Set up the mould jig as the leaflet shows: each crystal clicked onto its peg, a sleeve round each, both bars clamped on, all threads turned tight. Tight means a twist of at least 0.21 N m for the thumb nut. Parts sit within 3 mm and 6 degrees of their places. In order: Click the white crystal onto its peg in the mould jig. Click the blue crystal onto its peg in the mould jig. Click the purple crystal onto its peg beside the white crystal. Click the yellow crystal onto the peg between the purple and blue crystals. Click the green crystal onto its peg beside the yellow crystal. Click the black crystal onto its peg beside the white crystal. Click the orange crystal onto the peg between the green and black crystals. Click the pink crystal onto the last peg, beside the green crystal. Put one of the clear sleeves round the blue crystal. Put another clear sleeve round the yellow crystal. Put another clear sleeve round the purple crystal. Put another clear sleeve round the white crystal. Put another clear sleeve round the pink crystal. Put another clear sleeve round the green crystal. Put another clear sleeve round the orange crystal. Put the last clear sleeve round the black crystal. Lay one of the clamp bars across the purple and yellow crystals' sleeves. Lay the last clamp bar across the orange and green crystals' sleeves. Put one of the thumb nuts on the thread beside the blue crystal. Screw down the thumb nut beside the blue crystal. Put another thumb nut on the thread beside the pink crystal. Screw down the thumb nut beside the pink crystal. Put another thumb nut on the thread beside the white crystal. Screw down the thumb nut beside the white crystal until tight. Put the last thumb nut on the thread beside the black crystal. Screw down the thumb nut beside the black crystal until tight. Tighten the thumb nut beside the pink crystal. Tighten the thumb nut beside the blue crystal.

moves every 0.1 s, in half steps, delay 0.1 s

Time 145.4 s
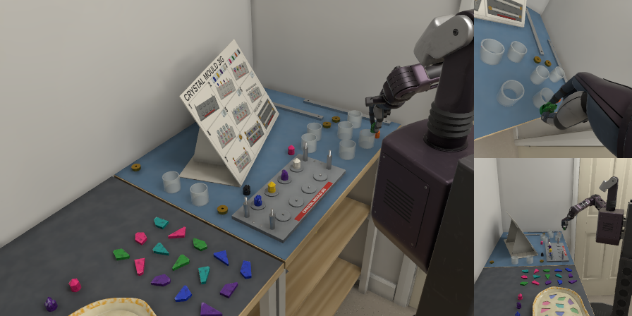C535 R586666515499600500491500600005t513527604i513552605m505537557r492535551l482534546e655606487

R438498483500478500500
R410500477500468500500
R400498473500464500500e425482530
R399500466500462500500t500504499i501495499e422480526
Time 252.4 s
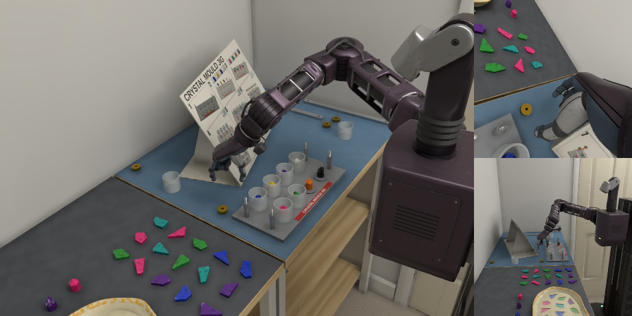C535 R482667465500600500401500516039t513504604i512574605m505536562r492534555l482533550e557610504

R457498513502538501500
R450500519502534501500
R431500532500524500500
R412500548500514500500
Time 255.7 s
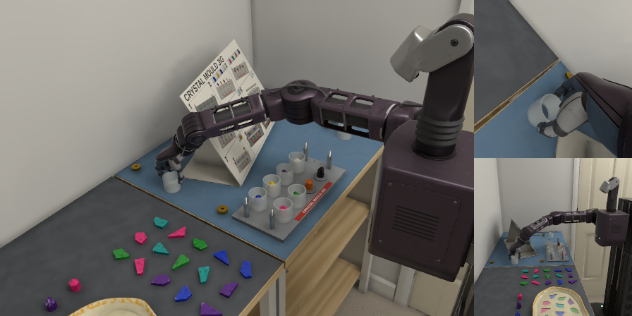C535 R442684490500600500412500547029t512511605i512568606m505536562r492534555l482533550e530627484

Ri501490499m500500497l501500498
Rt501509499i501489499r500500497
Rm500500497l501500498
Rm500500497r500500498
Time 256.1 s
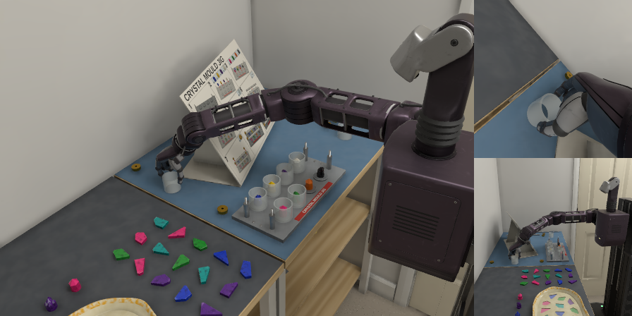C535 R442684490500600500412500547027t513512604i513566605m505536559r492534553l483533548e530627484

Rr500500498l500500498
hold
Rt501510499i500491499m500500497r500500498l500500498
hold
hold
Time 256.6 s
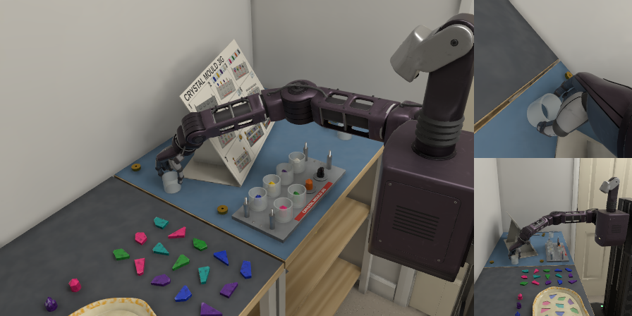C535 R442684490500600500412500547028t513511604i513566605m505536556r492534551l482533545e530627484

Rm500501498r500501498l500501499
hold
hold
R502468496
R502436496t500510499r500501499l500501499e503460503
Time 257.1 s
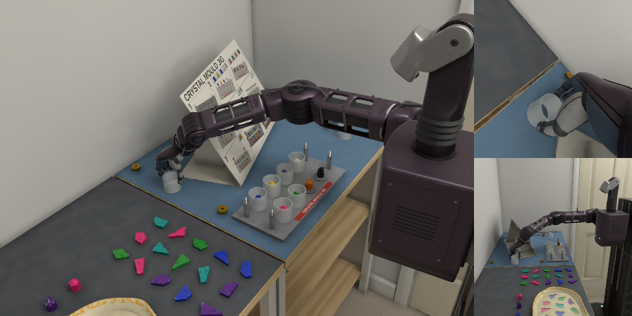C535 R442684490500600500412500547028t513511604i512566605m505537553r492534549l482534544e530627484

R504412495e508444506
R506402492
R511398485500498500500
R515398481500494500500r499501499
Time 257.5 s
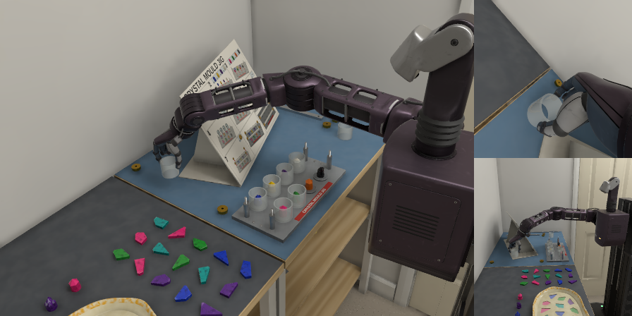C535 R443668489500600500412500547028t512511604i512566605m505537553r492535548l482535543e531618485

R524404471500484500500
R532412464501472498500
R542432451499466497500
R551448440498464499500e542466528
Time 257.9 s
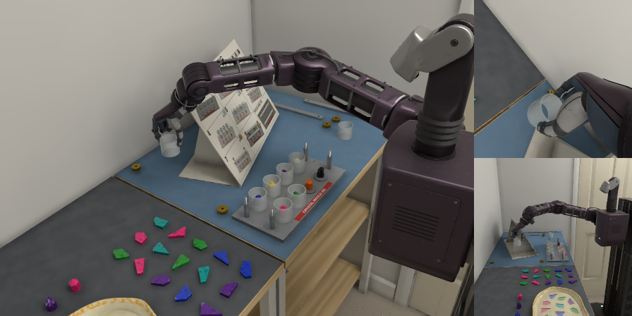C535 R447649484499600500407499537028t512511604i512566605m505537553r491536547l482535543e536608488

R557472431500464500500
R561488427500462500500
R560498426498464499500
R557500431499466497500
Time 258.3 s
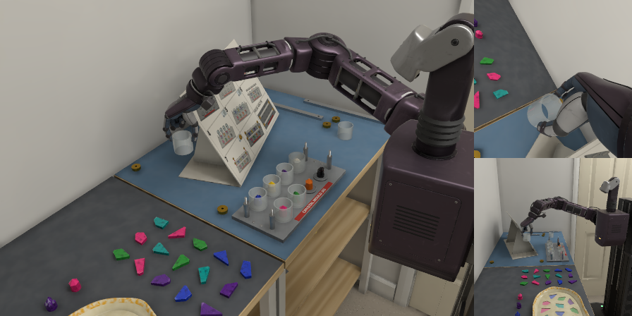C535 R458641471499600501401499512028t512512604i512566605m505537553r491536547l482535543e545603494

R548500443499472497500
R536502455498480499500
R521502472498488499500
Re503492499
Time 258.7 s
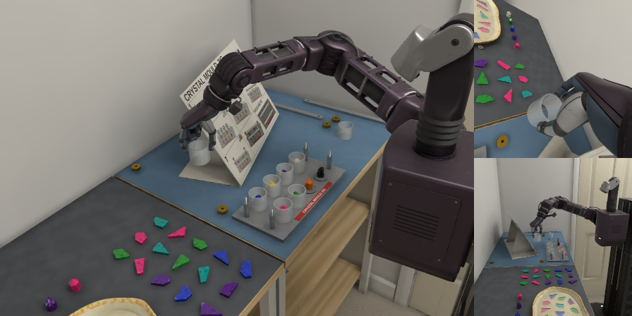C535 R468641460499600500400499492028t512512604i512566605m505537553r491536547l482535543e549603497

hold
hold
B500500499
B500498491
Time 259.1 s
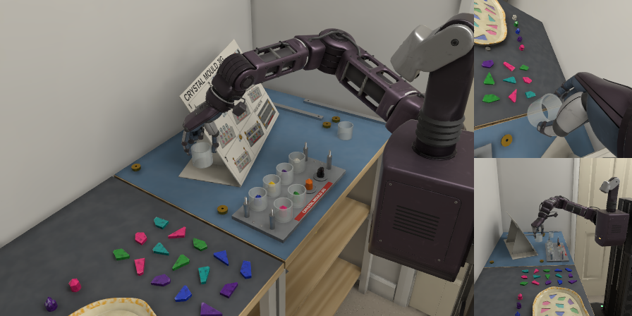C535 R469641459500600500400500490028t512512604i512566605m505537553r491536547l482535543e550602497

B500494477
B501489461
B501485447
B501482436
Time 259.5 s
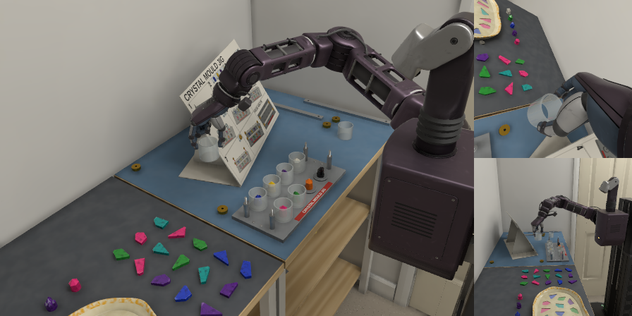C535 R475642467500600500400500496028t512512604i512566605m505537553r491536547l482535543e558602501

B500481431
B500481431
B500483434
B500485444
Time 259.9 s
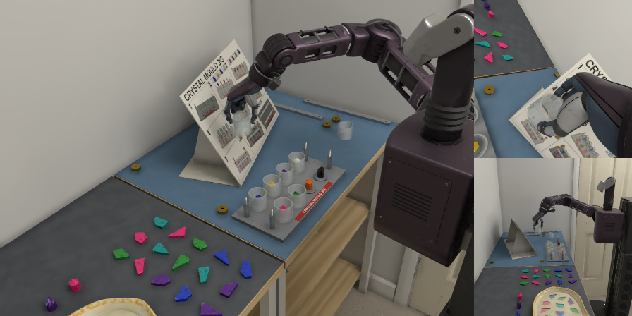C535 R496642494500600499401500516028t512512604i512566605m505537553r491536547l482535543e584602511

B500489457
B501493473
hold
hold
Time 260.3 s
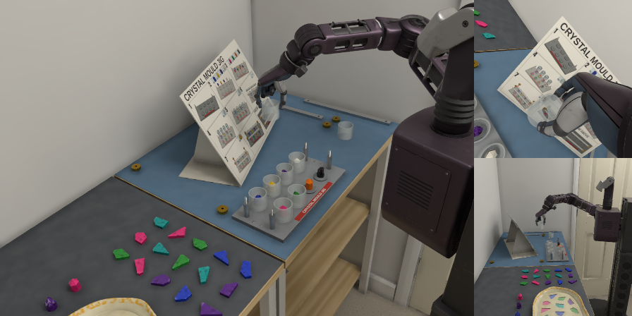C535 R513641509500600499404500529028t512511604i512566605m505537553r491536547l482535543e602602514

hold
hold
hold
hold
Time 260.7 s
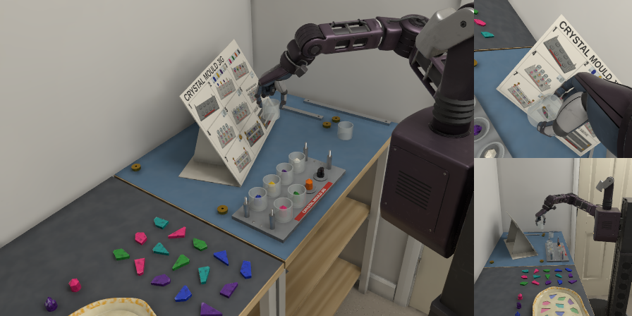C535 R513642509500600500404500529028t512512604i512566605m505537553r491536547l482535543e602602514

hold
R501498494
R515498476500494500500
R531498455500486500500
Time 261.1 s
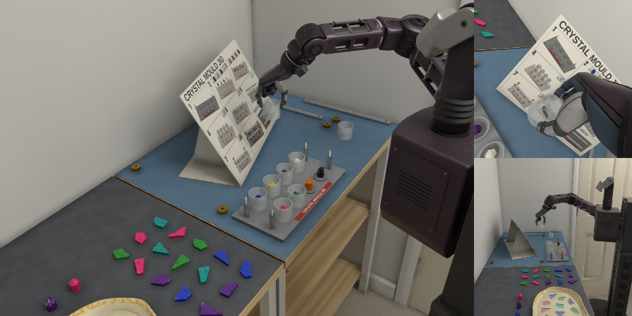C535 R513641509500600500404500529028t512512604i512566605m505537553r491536547l482535543e602602514

R543498434500478500500
R551500422500474500500
R555506417500474500500e539496502
R555516417501474498500
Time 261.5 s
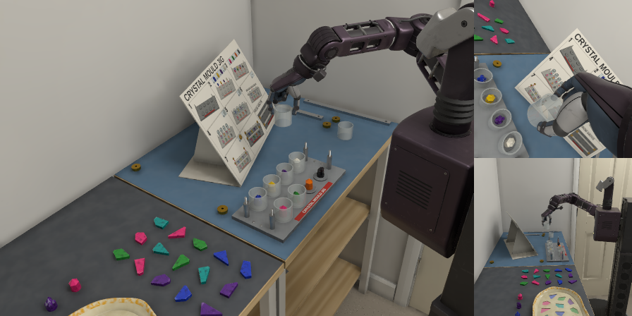C535 R522641498499600500401499516028t512512604i512566605m505537553r491536547l482535543e609602515

R548538427501474498500
R539560438498472499500
R529580454498472499500
R522590466498472499500
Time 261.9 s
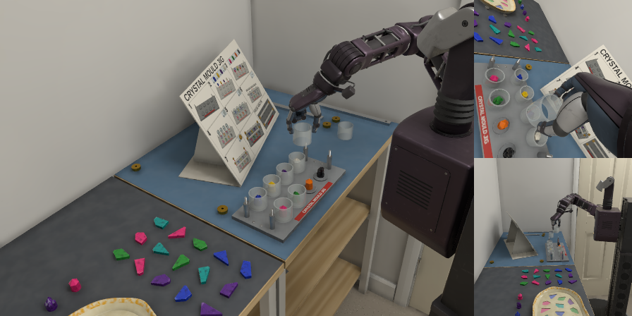C535 R532649483500600500400500497028t512512604i512566605m505537553r491536547l482535543e614605516

R512592477500474500500e502554510
R507586484500476500500e498546505
R504572491500480500500
R502556495500484500500
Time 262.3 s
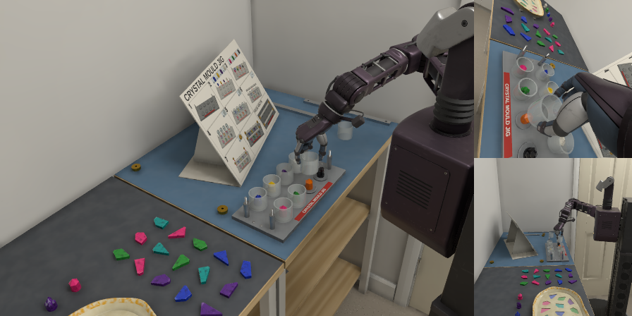C535 R535667478500600500402500478028t512512604i512566605m505537553r491536547l482535543e615616518

R501532498
hold
hold
hold
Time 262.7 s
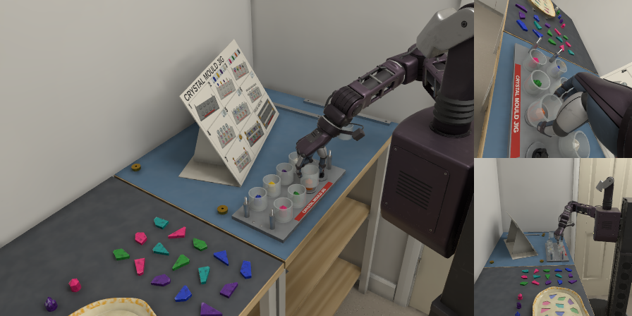C535 R536675478500600500404500471028t512512604i512566605m505537553r491536547l482535543e615621519

R499510497
R496520498
R496524498
R499520497
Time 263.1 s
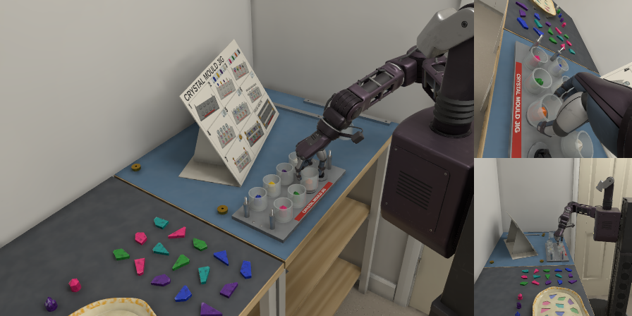C535 R535678478499600500404500472028t512512604i512566605m505537553r491536547l482535543e614622519

R499516497
R499512497
hold
hold
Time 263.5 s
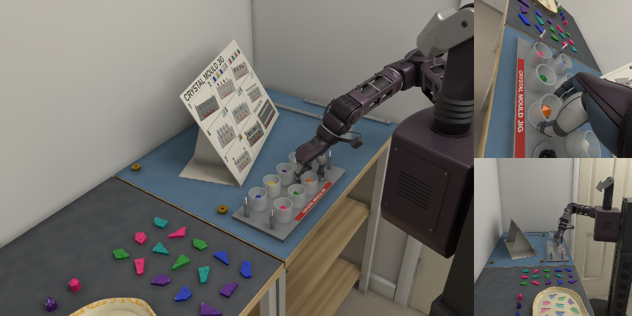C535 R535681478500600500404500472028t512511604i512566605m505537553r491536547l482535543e614625519

hold
Rt500505500i501495500
Rt500499500i500499500
Rt500498500i500502500
Rt500496500i500504500
Rt500496500i500505500
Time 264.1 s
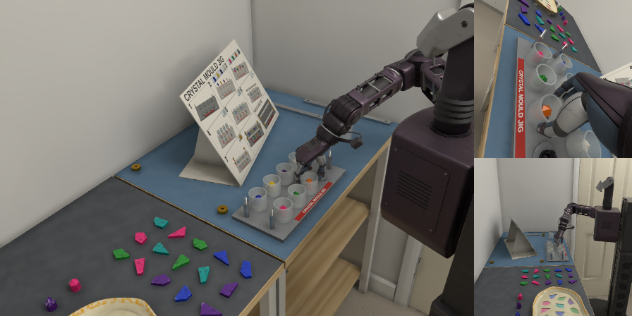C535 R535681478500600500404500472031t512509604i512568606m505537553r491536547l482535543e614625519

hold
Rm500499504r500498502l500499503
Rt501500500m500499506r500498505
Rm500499506r500499504l501498505
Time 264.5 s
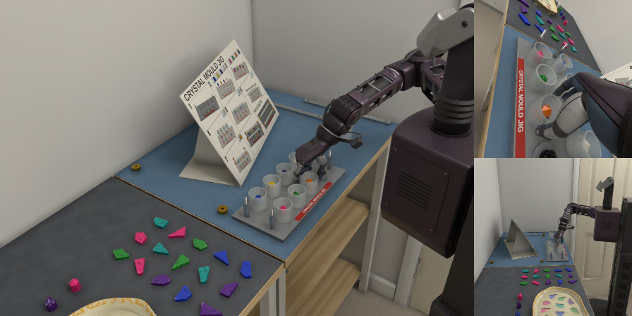C535 R535681478499600500404500472036t512506605i512572606m506537555r491535548l482534544e614625519

Rm500500505r500500503l500500503
R500484500m500500504l500500502
R502456501500502500500r500500502l500500501
R510440518500504500500t500497500i500503500l500500501
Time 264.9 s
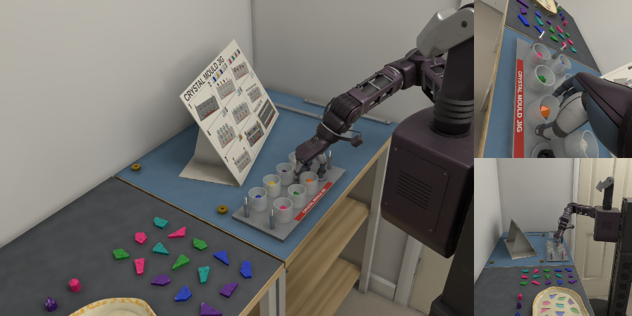C535 R535679478499600500404499472035t513507604i512572606m505536561r491534552l481534548e614624519

R526436545501508498500
R539450570501510498500t500498500i500502500r500500502l501500501
R547472585500512500500
R551490591500512500500
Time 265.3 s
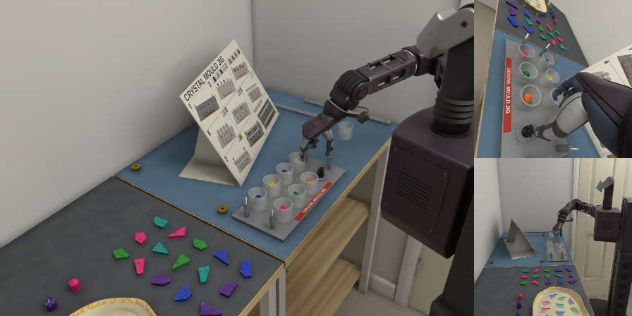C535 R541667489500600500403500477039t513504605i512575606m505536562r491534554l482533549e624617518

R553498592500512500500l500500501e576504482
R553500592501510498500
R550498593501510498500l500499501
R552500594501512498500
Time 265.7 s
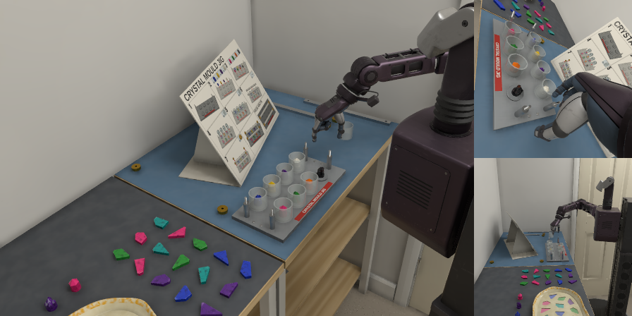C535 R553667508500600500401500485039t513504604i512575606m505536562r491534555l482533550e640618514

R552500594501512498500
R552500594500512500500
R551500591500510500500
R549506590501510498500
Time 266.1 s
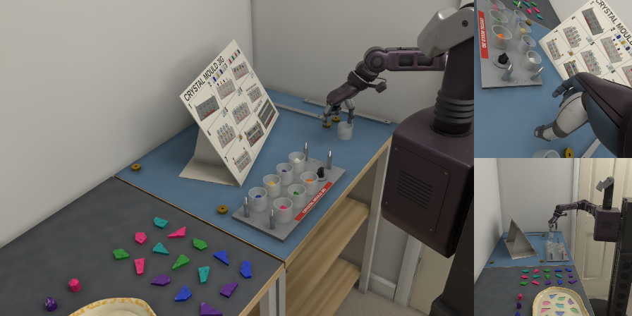C535 R563667528499600499400499494039t513504604i512575606m505536562r491534555l482532550e649621511

R547516585501510498500e509506495
R538528567503510499500e503506499
R525536542503508499500e503508499
R511532518
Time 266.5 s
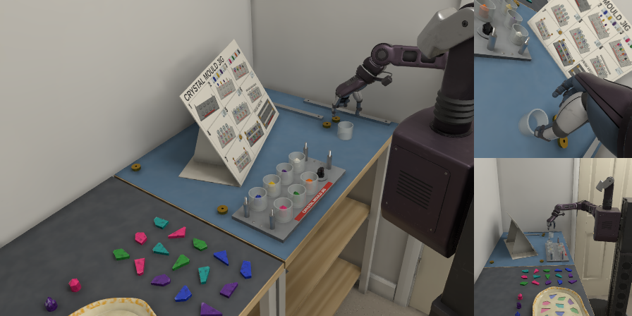C535 R573671545500600500400500500039t513504604i512575606m505536562r491534555l482532550e651623510

R502516505
R498504499500502500500
hold
R499498497
